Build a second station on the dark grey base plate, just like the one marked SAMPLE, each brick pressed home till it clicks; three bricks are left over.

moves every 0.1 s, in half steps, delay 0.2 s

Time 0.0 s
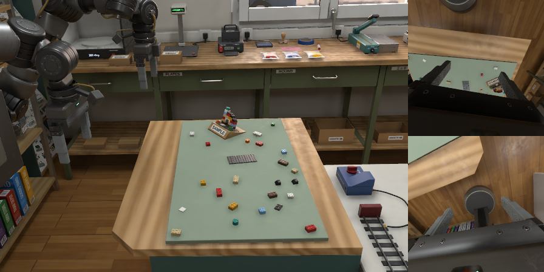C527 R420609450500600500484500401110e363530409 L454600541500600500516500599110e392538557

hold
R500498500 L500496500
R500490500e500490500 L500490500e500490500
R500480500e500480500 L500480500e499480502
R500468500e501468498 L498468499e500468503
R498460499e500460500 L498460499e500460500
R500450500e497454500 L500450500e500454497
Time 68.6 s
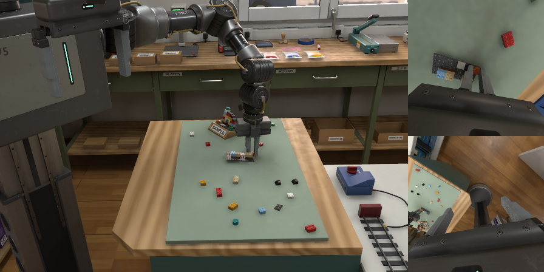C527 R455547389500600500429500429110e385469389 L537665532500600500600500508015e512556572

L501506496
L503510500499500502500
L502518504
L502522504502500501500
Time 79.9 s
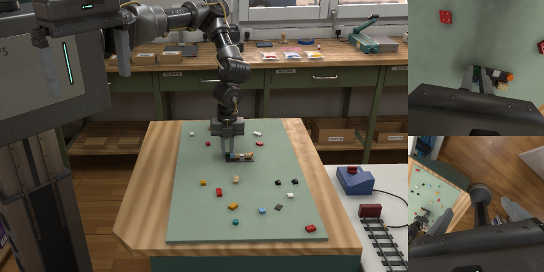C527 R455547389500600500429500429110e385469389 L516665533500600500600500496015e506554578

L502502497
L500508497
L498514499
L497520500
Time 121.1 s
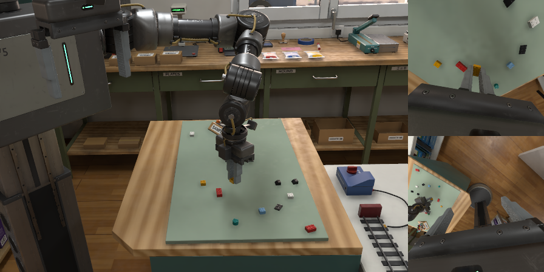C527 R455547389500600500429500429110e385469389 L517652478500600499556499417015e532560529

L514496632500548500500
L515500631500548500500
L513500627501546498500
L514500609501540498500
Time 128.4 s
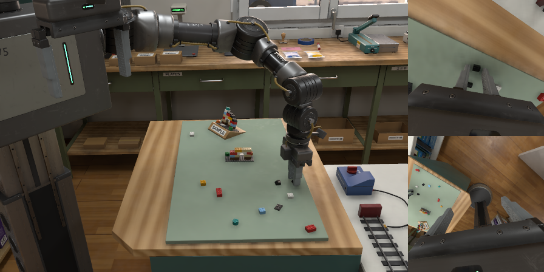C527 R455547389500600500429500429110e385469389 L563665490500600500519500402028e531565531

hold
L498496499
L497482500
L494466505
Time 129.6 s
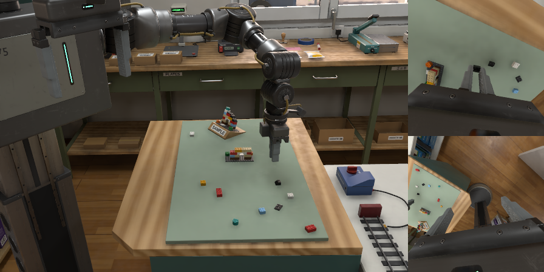C527 R455547389500600500429500429110e385469389 L547651503501600500511500401015e524557553

L399500580500514503500
L418502564502512501500
L444510546500508500500
L465518527
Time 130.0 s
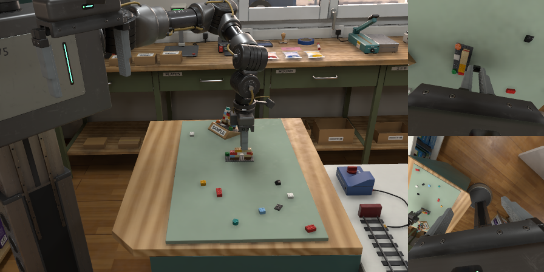C527 R455547389500600500429500429110e385469389 L526651521500600500500500400015e511554573

L483524513499502502500
L495524506
L502518501
L500512500
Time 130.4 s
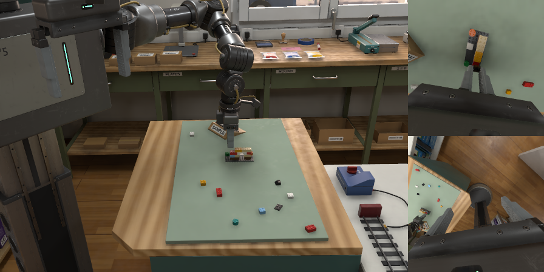C527 R455547389500600500429500429110e385469389 L518654528500600500496500400015e506553579

hold
hold
hold
hold
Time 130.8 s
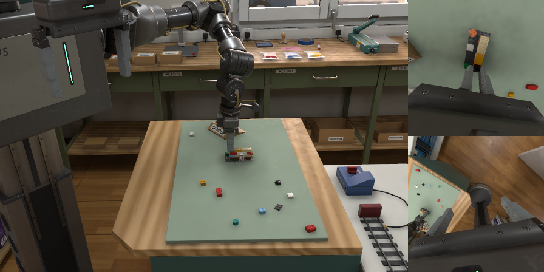C527 R455547389500600500429500429110e385469389 L518657528500600500496500400015e506553578

hold
L501488498
L503478500
L503480500
hold
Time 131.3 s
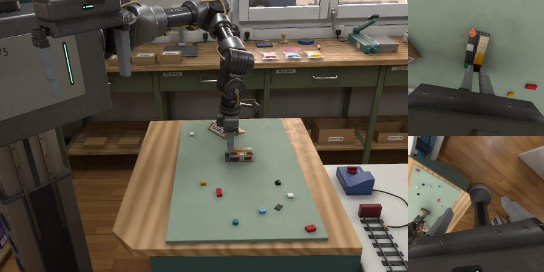C527 R455547389500600500429500429110e385469389 L518655528500600500496500400015e506553578

L501506498
L501514498
L501514498
hold
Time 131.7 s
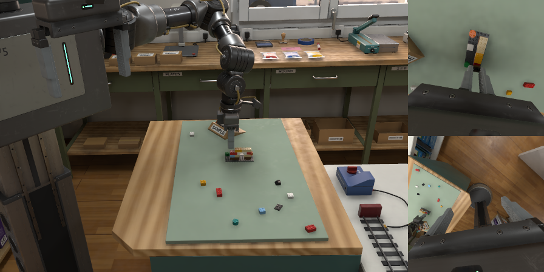C527 R455547389500600500429500429110e385469389 L518654528500600500496500400015e506553579

L499502502
hold
hold
hold
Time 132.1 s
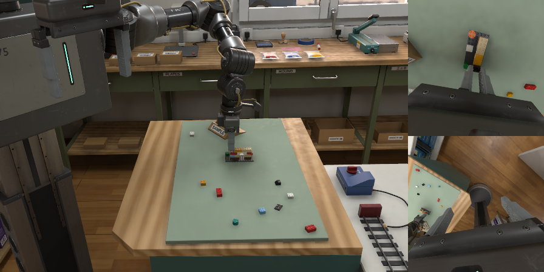C527 R455547389500600500429500429110e385469389 L518656528500600500496500400015e506553578

hold
L502508497
L505514496
L503510502
L502502507
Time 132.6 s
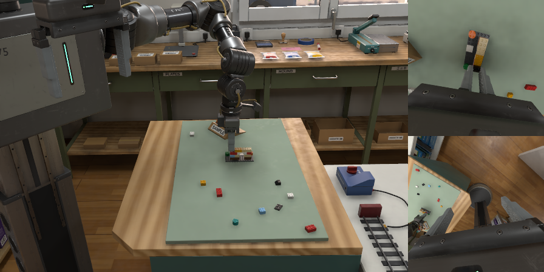C527 R455547389500600500429500429110e385469389 L519657528500600500496500400015e506553578

L499500502
L498500496
L497500498
L499500504
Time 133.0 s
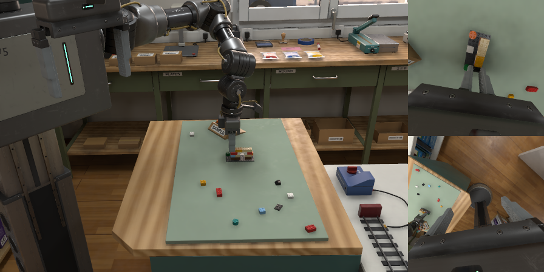C527 R455547389500600500429500429110e385469389 L519657528500600500496500400015e507554577

L499500502
L498500496
L498504496
L500510500
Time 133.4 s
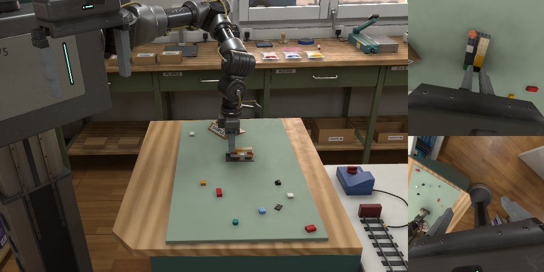C527 R455547389500600500429500429110e385469389 L519657528500600500496500400015e507553578

L499518502
L500524503
L500526503500500503500
L500524503501500506500
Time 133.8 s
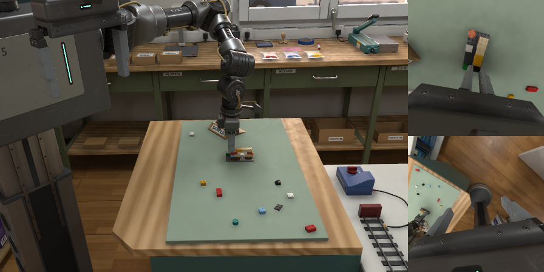C527 R454547389500600500429500429110e385469389 L519658528501600500496500400015e507554577

hold
hold
hold
L500512500499500502500
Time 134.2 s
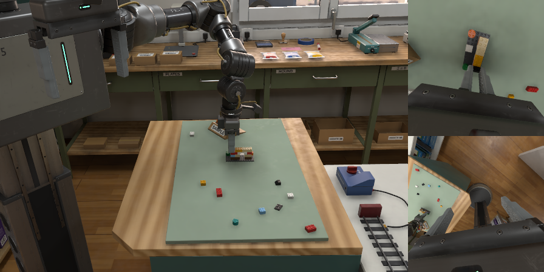C527 R454547389500600500429500429110e385469389 L519658528500600500496500400015e507554577

L500504500500502500500
L503502500
L504500501
L502502501
L497502500
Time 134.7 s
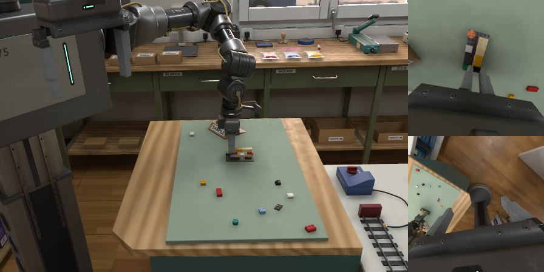C527 R455547389500600500429500429110e385469389 L519658528500600500495500400015e507554577

L499502502
L503502502
L500502503
hold
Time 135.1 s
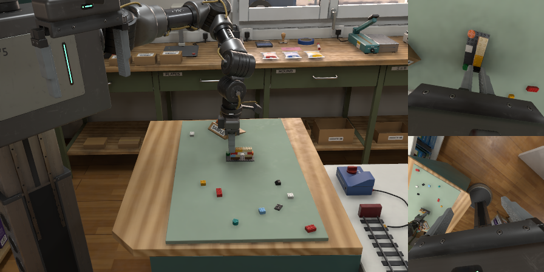C527 R455547389500600500429500429110e385469389 L519658528500600500495500400015e507554577

L499502502
L502504501
L502508501
L500514500
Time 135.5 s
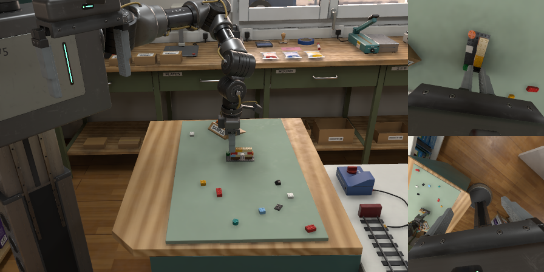C527 R455547389500600500429500429110e385469389 L519658528500600500495500400015e507554577

L500522500500500497500
L500528500
L500530500497500500500
L502530501495500506500
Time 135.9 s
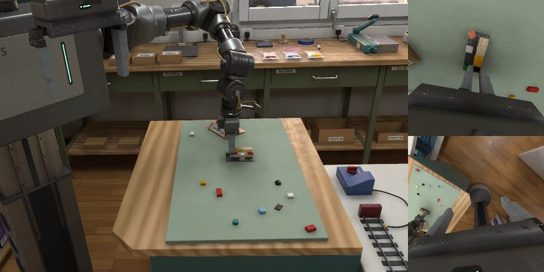C527 R454547389500600500429500429110e385469389 L519658528503600500495500400015e507553577

L502528501497500510500
L502528501502500511500
L500528500504500508500
L500530500505500504500
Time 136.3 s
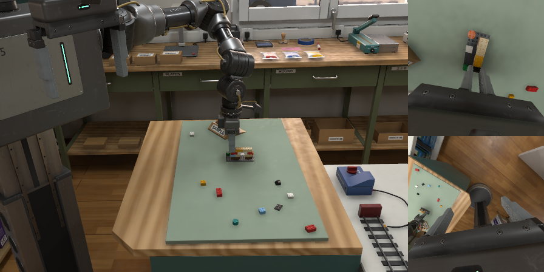C527 R454547389500600500429500429110e385469389 L519658528500600499495499400015e507553578

L500530500502500501500
L502528501499500502500
hold
hold
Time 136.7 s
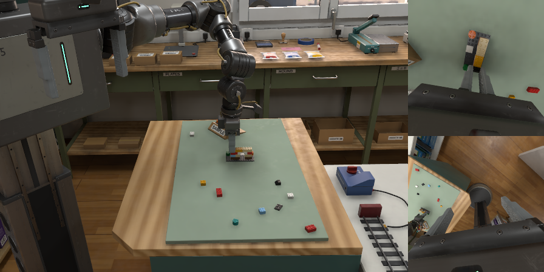C527 R454547389500600500429500429110e385469389 L519658528500600501496501400015e508554576

L500516500499500502500
L500504500
L502502497
L504500495500500500500
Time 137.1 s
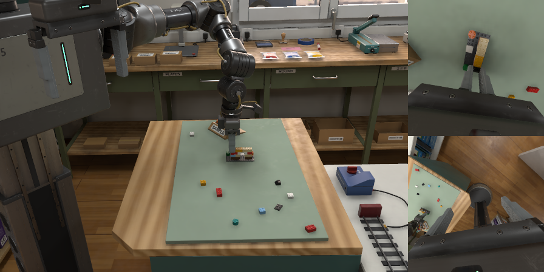C527 R454547389500600500429500429110e385469389 L519658528500600500496500400015e507554577

L503502500
L501502506
L499502502
L498502496
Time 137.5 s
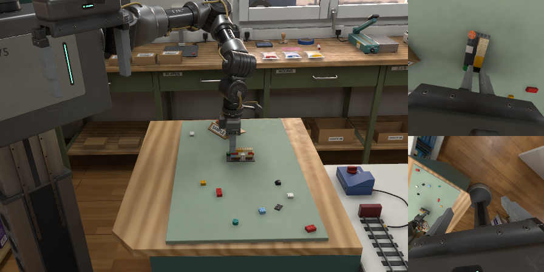C527 R455547389500600500429500429110e385469389 L520658528500600500496500400015e507554577

L500502497
L499502502
L497502500
L497504498
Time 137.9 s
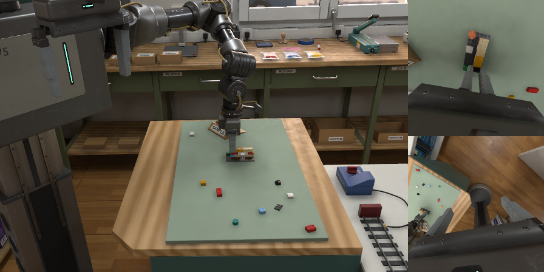C527 R455547389500600500429500429110e385469389 L520658528500600500496500400015e507554577

L497508498
L498514499
L500522500498500499500
L500528500498500499500
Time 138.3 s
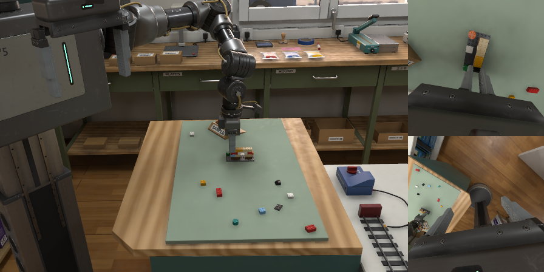C527 R455547389500600500429500429110e385469389 L519658528501600501496501400015e507554577

L500528500497500500500
L500528500496500505500
L500528500498500509500
L500528500502500511500
